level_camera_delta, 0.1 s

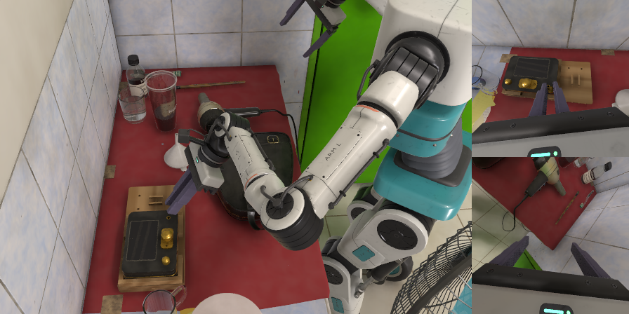R 191 758 1250, -44 86 24, -56 -48 68, 112. L -143 885 701, -55 82 -17, -29 0 96, 16. Base. Camera 982, 1 72 70, 100 -1 0

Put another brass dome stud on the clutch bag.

R500500500 L505500495500498500484 B500500500
